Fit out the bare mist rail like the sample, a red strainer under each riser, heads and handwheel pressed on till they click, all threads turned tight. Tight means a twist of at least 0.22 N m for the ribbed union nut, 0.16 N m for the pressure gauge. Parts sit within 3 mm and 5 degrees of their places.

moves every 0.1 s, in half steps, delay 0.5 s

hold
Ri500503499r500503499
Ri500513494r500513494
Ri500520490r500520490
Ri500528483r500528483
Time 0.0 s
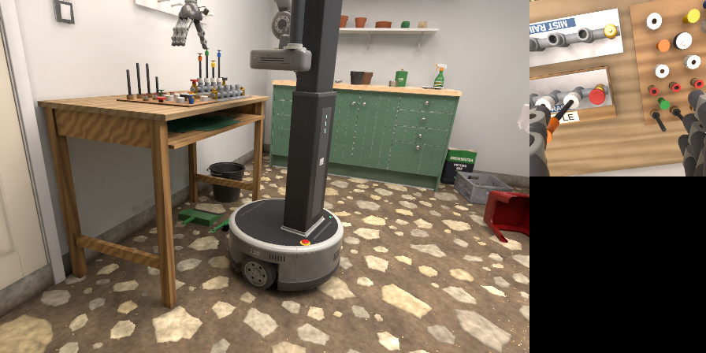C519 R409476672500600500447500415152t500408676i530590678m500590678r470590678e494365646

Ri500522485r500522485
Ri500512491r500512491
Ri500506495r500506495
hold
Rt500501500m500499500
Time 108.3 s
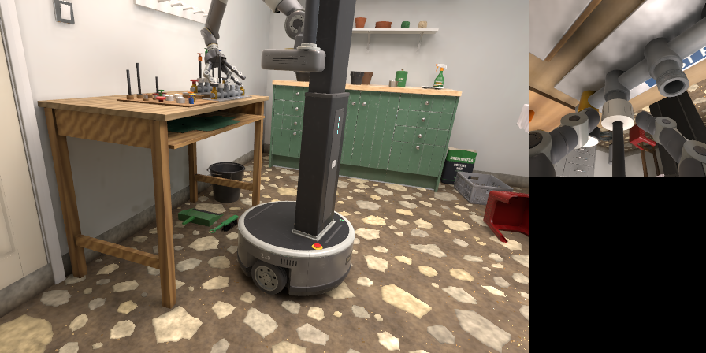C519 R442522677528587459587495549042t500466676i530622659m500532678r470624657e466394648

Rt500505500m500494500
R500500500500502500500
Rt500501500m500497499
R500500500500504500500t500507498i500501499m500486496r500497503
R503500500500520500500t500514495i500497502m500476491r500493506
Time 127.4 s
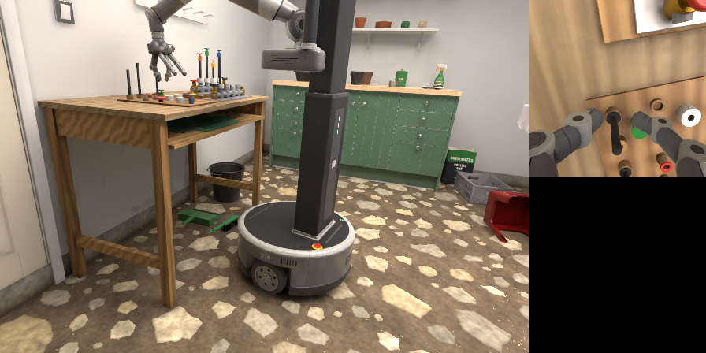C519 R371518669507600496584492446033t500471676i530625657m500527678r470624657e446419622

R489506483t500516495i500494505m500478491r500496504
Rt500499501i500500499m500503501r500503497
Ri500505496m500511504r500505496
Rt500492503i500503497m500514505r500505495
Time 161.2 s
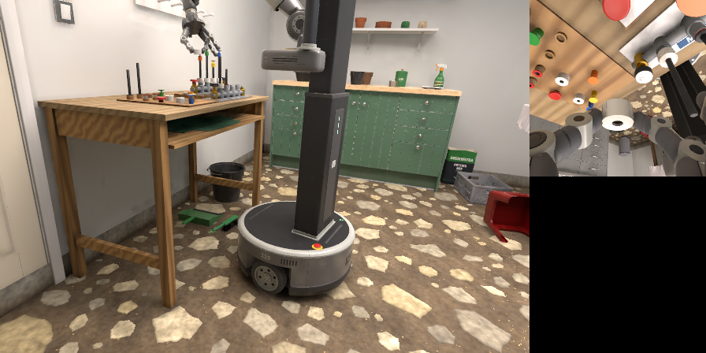C519 R420483676522586455592497539031t500472675i530598675m500526678r470596676e468389639

R553538525t500512496
R527532508
R510518502
hold
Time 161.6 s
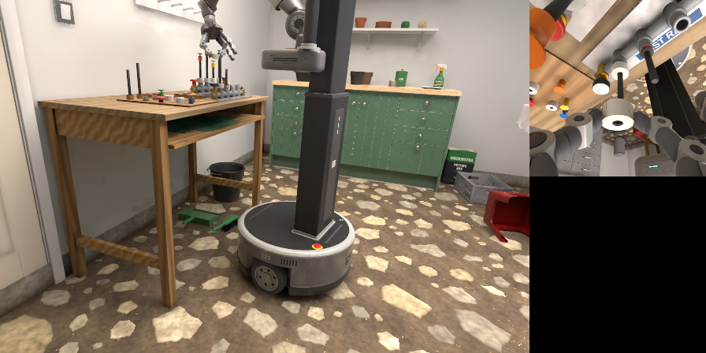C519 R441488691522586454592497539031t500472675i530596676m500526678r470594676e472387646

hold
hold
hold
R500518497501500501500
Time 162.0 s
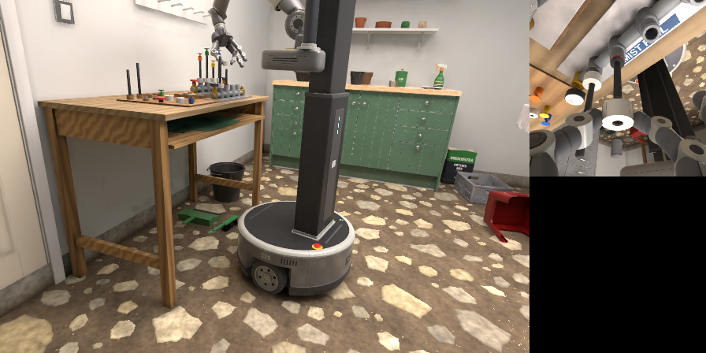C519 R449495694523586454592497539031t500472675i530594676m500526678r470595676e472388648

R500534497
R499534499
R497526500
R500520500
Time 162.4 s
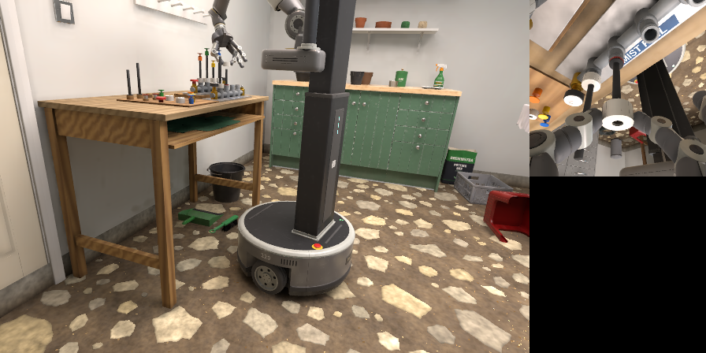C519 R449495694523586455592496539031t500472675i530594676m500526678r470595676e472388648

R501520499
R500528500
R500538500
R500546500
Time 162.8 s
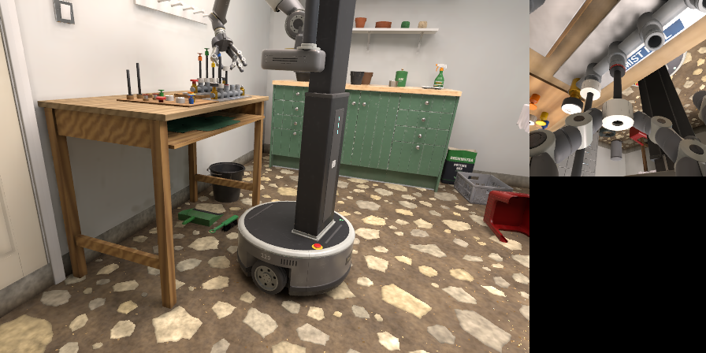C519 R449502694522586455592497539031t500472675i530594676m500526678r470595676e469390649

R500548500
R501538501
R501526501
R500520500
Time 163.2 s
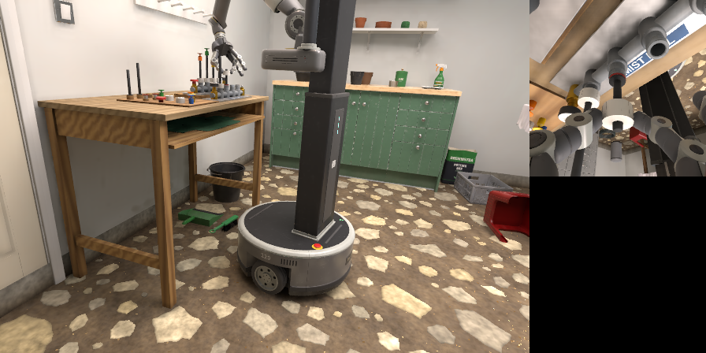C519 R449508694522586455592497539031t500472675i530594676m500526678r470595676e466394650

R500518500
R500516500
R500514500
R500508500
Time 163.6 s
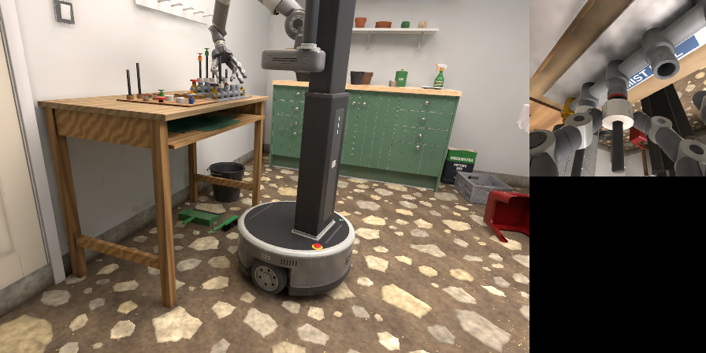C519 R449517694522586455592497539031t500472675i530594676m500526678r470595676e463398652

R500504500
hold
hold
R503502500500518500500t500513496m500479493
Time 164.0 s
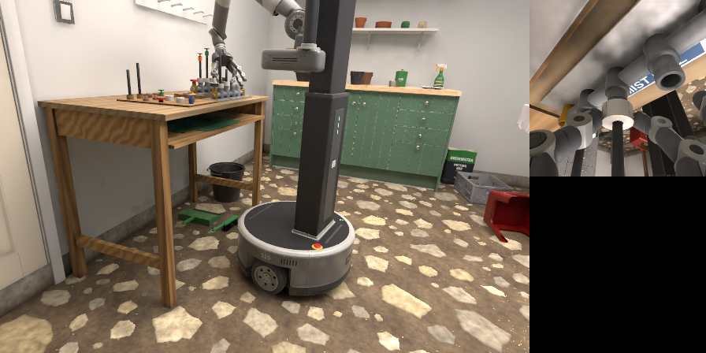C519 R449521694522587455592497539031t500472675i530594676m500526678r470595676e462400652

R503502500500540500500
R506504500500564500500t500514496m500478493
R508504500500580500500e507490499
R508502500500588500500
R507502499500590500500t500513496m500479493
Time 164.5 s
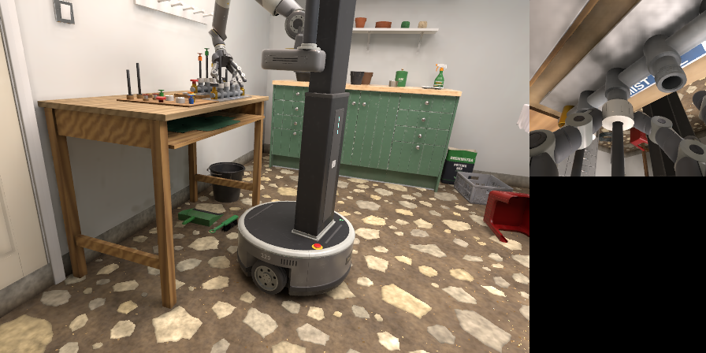C519 R449521694520587454594496534031t500472675i530594676m500526678r470595676e462400653

R507502496500588500500
R507502496500588500500
R506502495501590499500
R505502493501590499500
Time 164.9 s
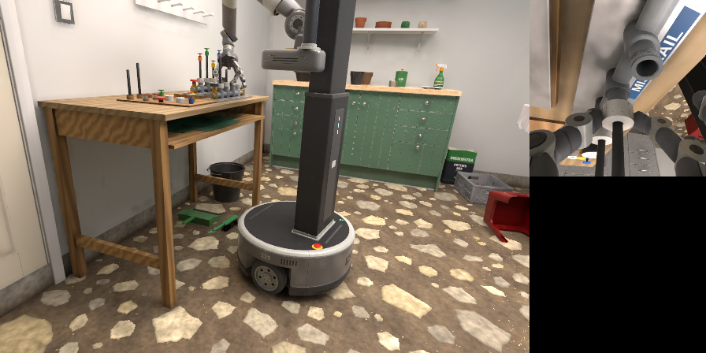C519 R449521694492587451598496478031t500472675i530594676m500526678r470595676e464398653

R502502493500588500500e486498426
R502502493500584500500
R500502494500568500500
R500502497500548500500
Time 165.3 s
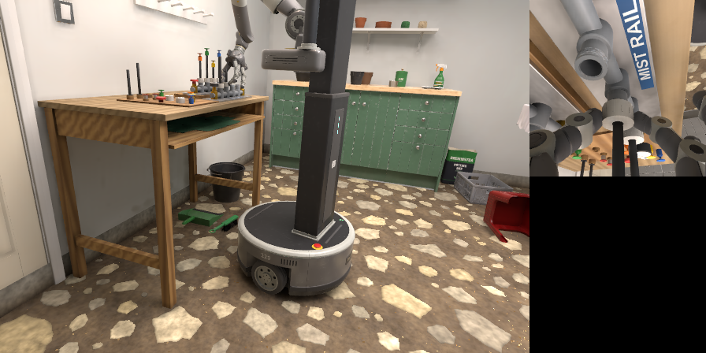C519 R450521694463587466562496422031t500472675i530594676m500526678r470595676e465393645

R500502497500526500500
hold
R500502500
hold
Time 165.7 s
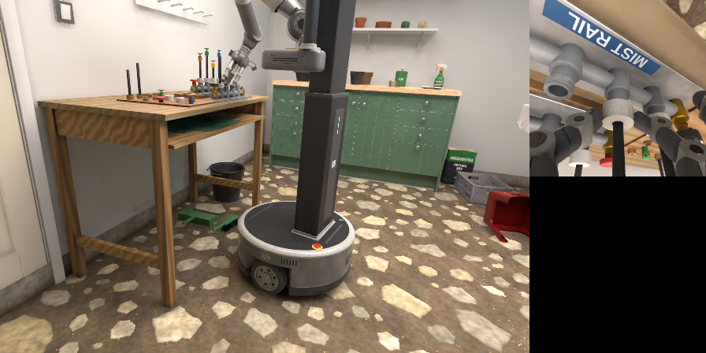C519 R451521693451587493507496400031t500472675i530594676m500526678r470595676e462393629

Rt500510497m500484495
Rt500503499m500495499
R500502500500498500500t500499500m500501500
R499502501500482500500t500498500m500502500
R498502504500460500500t500497500m500503500
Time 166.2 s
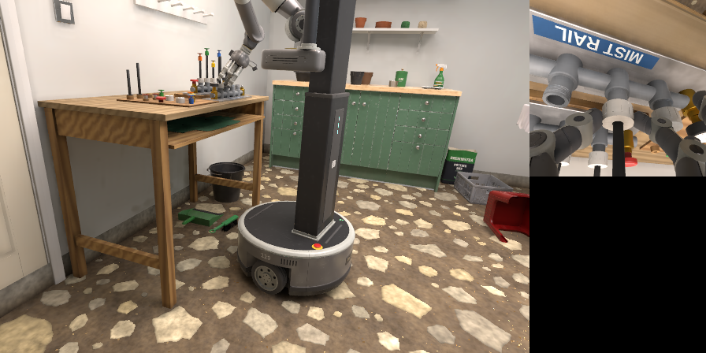C519 R451521693450587499495496400031t500472675i530594676m500526678r470595676e462394625

R497500506500436500500t500497500
R498498507500420500500i500502499m500502500r500502499
R497498508497414500500
R495498507497412500500i500515492m500501500r500514493
R494500505499412499500t500499500i500520489m500501500r500517491
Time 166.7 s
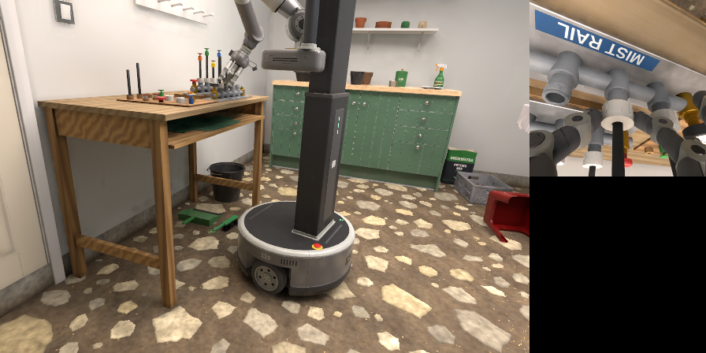C519 R451521693451587492511496401036t500469675i530594676m500529678r470595676e463393631

R493500504499412499500i500520488m500501500r500520488
R491500503499412499500i500515489m500501500r500517488e489524526
R493500501500412500500i500510492r500512491e488522514
R494500500500414500500i500507494r500507494
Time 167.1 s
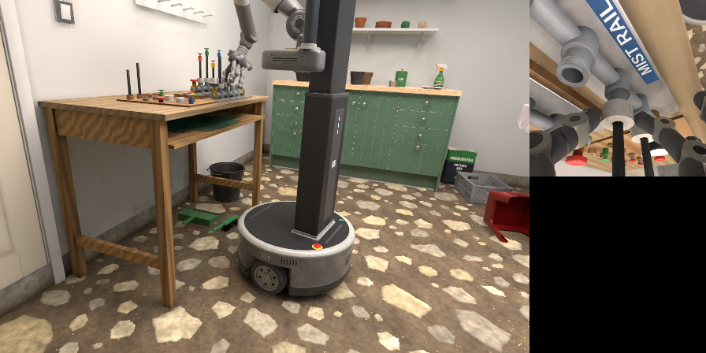C519 R450521694466587463568496427040t500467675i530598674m500530678r470599674e465394647

R493498498500418500500
R496500498500434500500
R496502498500454500500i500501499r500504496
R499500499500478500500r500505496
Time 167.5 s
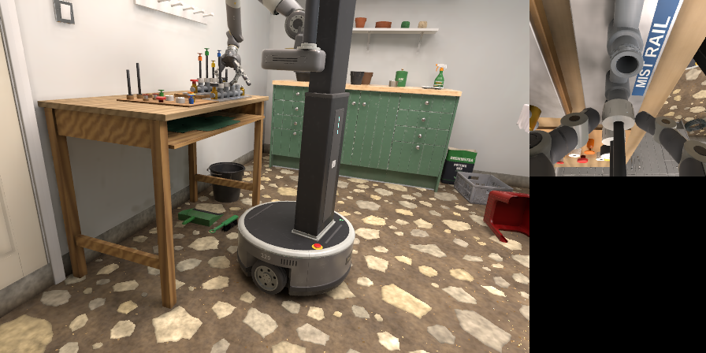C519 R449521694498587450599495487042t500467675i530621661m500531678r470621660e464398653

hold
R500500500500500500500r500503497
hold
Rt500503500m500496500
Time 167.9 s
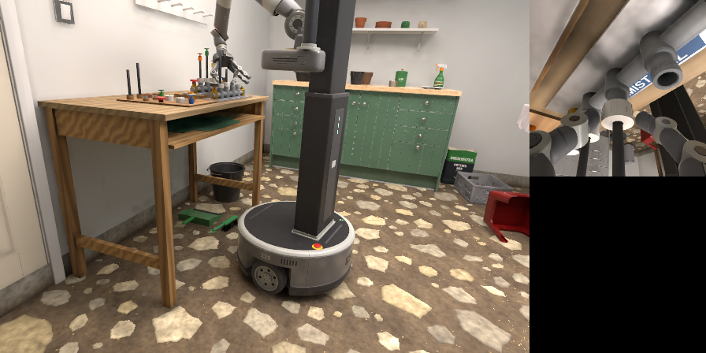C519 R449521694522587455593496537042t500466675i530624657m500532678r470621660e462400653

Rt500504500m500495500
R500500500500502500500
Rt500504500m500497500
R500500500500504500500t500503499i500498501m500492498r500498502
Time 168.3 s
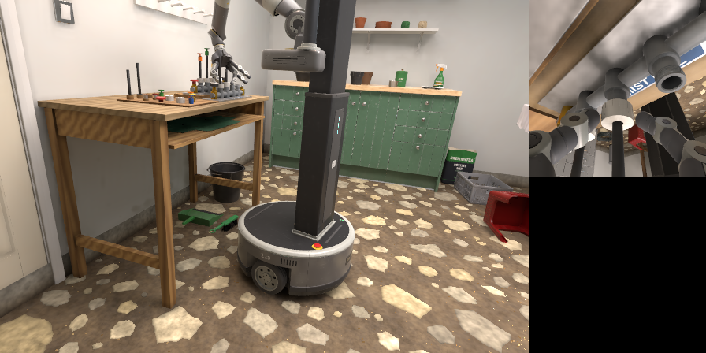C519 R449521694524586456592496540042t500466675i530625657m500532678r470625657e462400652

R503500500500520500500t500510497i500494505m500482494r500493506
R504500502500538500500t500517494i500493506m500472489r500493506
R506500500500560500500i500492506m500472489r500492506
R506498500500580500500t500518494i500492506m500472489r500492506
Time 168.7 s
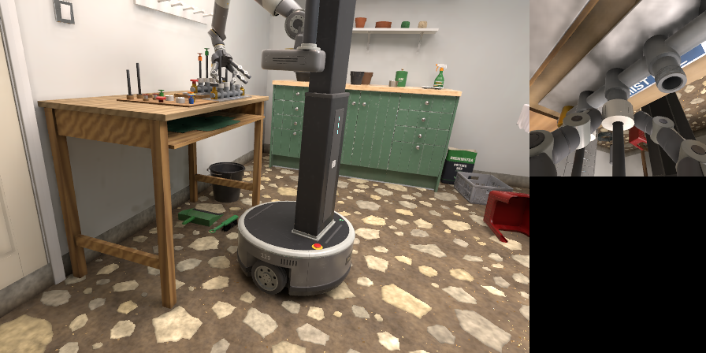C519 R449521694523586455592495539035t500470675i530625657m500528678r470625656e462400652

R508498500500586500500i500492506r500492506
R507498499500588500500i500492505r500492505e506484483
R506498497500588500500i500492505r500492505
R507498496500586500500i500492505r500492505
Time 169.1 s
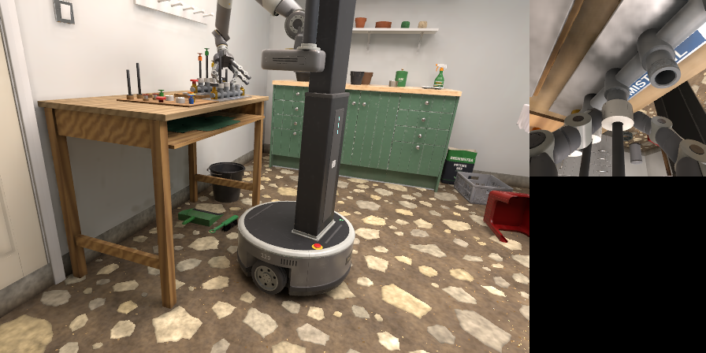C519 R449521694510586451599495512031t500472675i530618663m500526677r470618662e463399654

R506498495500586500500i500492505r500492505
R505498493500586500500i500492504r500492505
R503498494500586500500
R502498493500582500500i500495502r500496502e486500417
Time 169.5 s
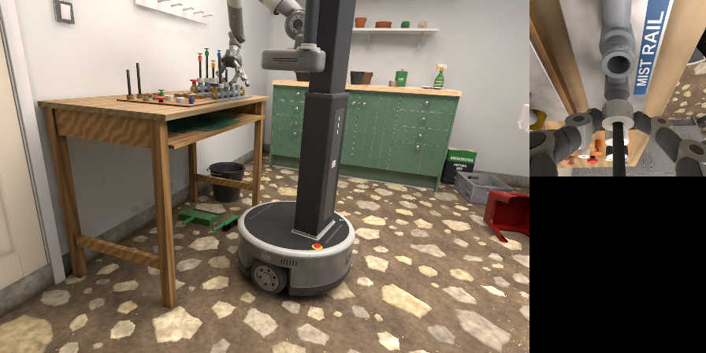C519 R450521694477586455584495447031t500472675i530608669m500526677r470608669e465396651

R500498494501566499500
R500498497501546499500
R501498499501524501500
R500498500
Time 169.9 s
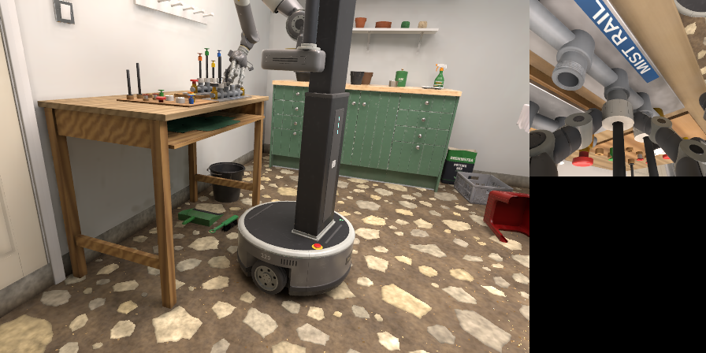C519 R450521693454586479533495406031t500472675i530598675m500526677r470599675e465392639

hold
Rt500516495i500498501m500473490r500499500
hold
hold
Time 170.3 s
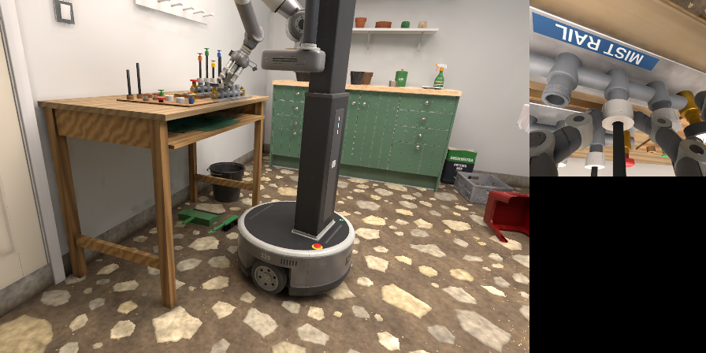C519 R451521693450586498496495400031t500472675i530596676m500526678r470597676e462394626

Rr500499500
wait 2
R499498499t500508498m500486496
R500498500500498500500t500499500m500499500r500501500
R499498501500482500500t500499500m500501500
R498498504500460500500t500498500m500502500
R500500506499436499500t500498500m500503500
R500500506499420499500t500498500
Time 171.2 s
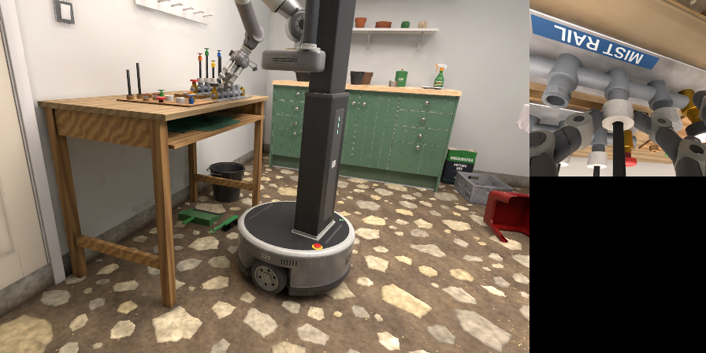C519 R451521693450586498496495400031t500472675i530594676m500526678r470595676e462394626

R497500506500414500500
R494500505500412500500i500504498m500501500r500503498
R494500505499412499500t500499500i500516492m500501500r500516491
R494500505499414499500i500517491m500501500r500517490
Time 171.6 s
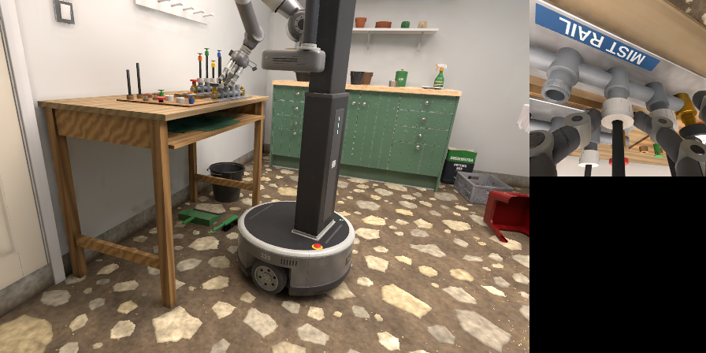C519 R450521693451586487518496402036t500469675i530594676m500529678r470596676e464392636

R494500503500414500500t500499501i500516490r500516490
R494500500500414500500i500514490m500501500r500514489
R493502498500414500500i500513490r500512491
R493502498499418499500t500499500e482520495
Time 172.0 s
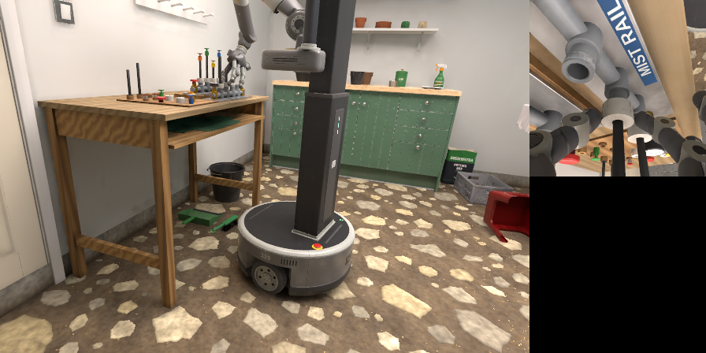C519 R450520694470587460575496434039t500468675i530596675m500530678r470597675e466395650

R494500497499434499500i500505496r500504497
R496500498500454500500
R500500500500478500500
R500500500500494500500
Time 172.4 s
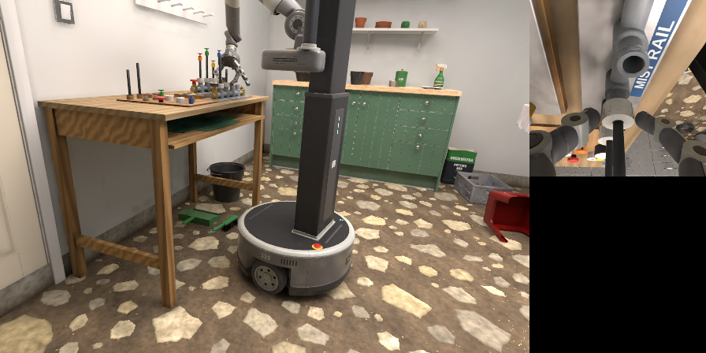C519 R449521694501587450600495495041t500467676i530618663m500531678r470618662e464398654

hold
Ri500502498
hold
hold
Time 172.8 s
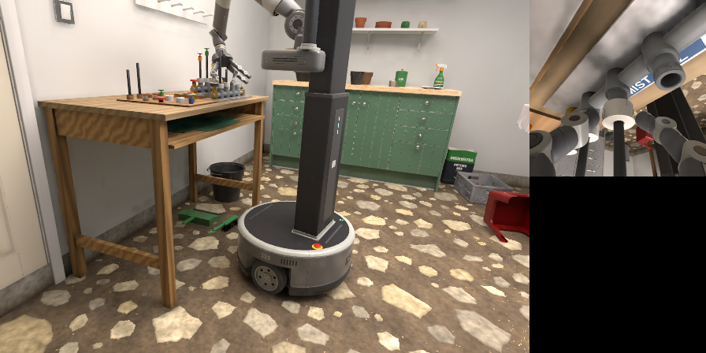C519 R449521694523586455592495539042t500466676i530624658m500532678r470624657e462401653

R501500499
hold
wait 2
Rt500505500i500502498m500494500
hold
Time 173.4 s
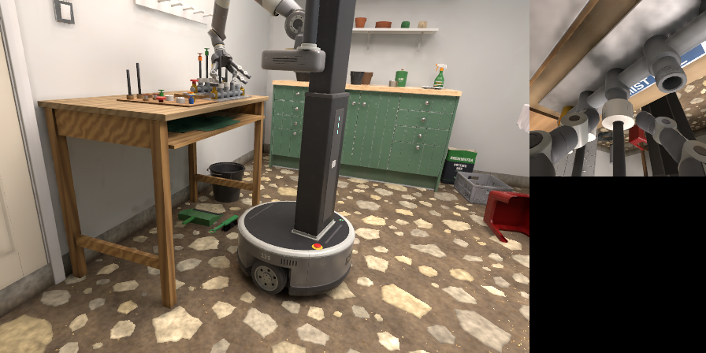C519 R449521694523586455592495539042t500466676i530623659m500532678r470624657e462400652

R500500500500502500500t500505500
R500502500500504500500t500502499i500502498m500496498
R501502501500518500500t500508497i500499500m500486495r500497502
R504500502500538500500t500514495i500496503m500476491r500493506
R506500500500562500500t500517494i500493505m500473489r500493506
R506500500500578500500i500494504m500473489r500492506
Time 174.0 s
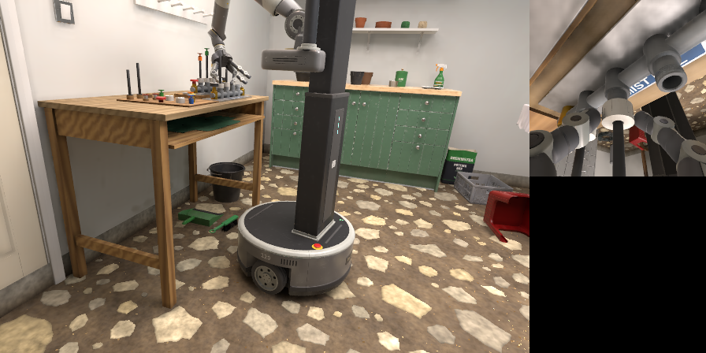C519 R449521694523586455592495539036t500469676i530622659m500528679r470624657e462400652

R507498502500586500500t500518494i500496503m500472489r500492506
R507498499500588500500i500499500r500492506
R507498499501586501500i500501499r500492505
R506498497500586500500i500501499r500492505e501482463
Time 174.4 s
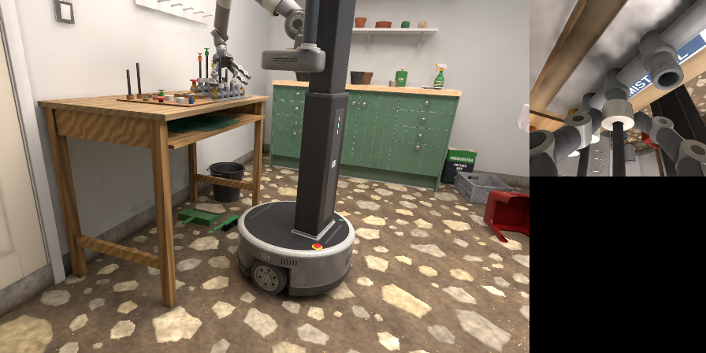C519 R449521694514586452598495519032t500471675i530616665m500527677r470620661e463399654

R507498496500586500500
R506498495500586500500r500494503
R503498494500586500500
R503498494500582500500r500495502
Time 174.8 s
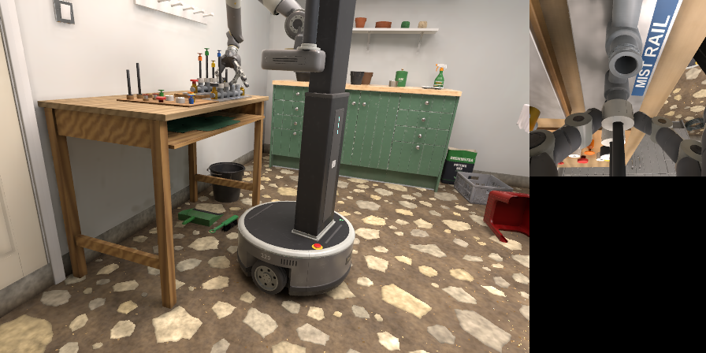C519 R450521694481586453589495454032t500471675i530606671m500526677r470611668e466395651

R503498494501566499500r500495502
R502498496501546499500r500495502e490506439
R501498499500522500500
R501498501500506500500
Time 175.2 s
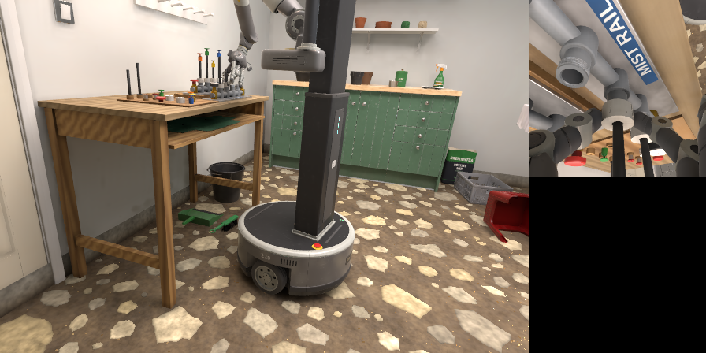C519 R450521693456586475541495409032t500471675i530603673m500526677r470602673e465392639

R501498501
hold
Rt500513496i500504498m500478493
Rt500505499i500501499m500492498
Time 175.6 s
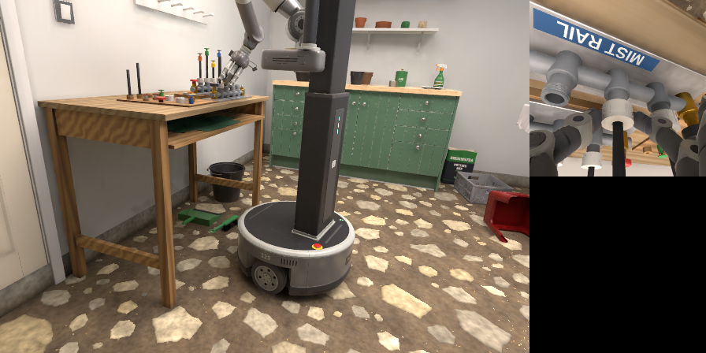C519 R450521693450587497497495400032t500471675i530603673m500526677r470597675e463393627

R500498500500496500500t500499500i500499500m500501500
R501498501500480500500t500498500i500499501m500502500
R500500503500460500500t500497500i500496502m500502500
R497500506500436500500
